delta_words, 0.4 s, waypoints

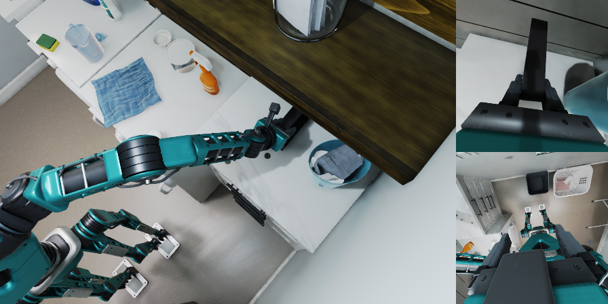R -440 451 -225, 0 100 0, -65 0 -76, 94. L 77 885 384, 49 70 51, 74 -3 -67, 40. Camera 1030, -11 94 33, 99 12 0

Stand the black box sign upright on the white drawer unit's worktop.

R right 0 L down 3 tipaway 0 close 40
